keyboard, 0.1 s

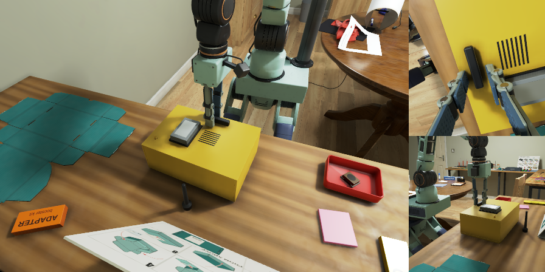R 9 421 503, -1 100 -2, -44 -2 -90, 33. Base. Camera 545, -3 71 71, 100 4 0

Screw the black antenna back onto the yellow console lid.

> z9
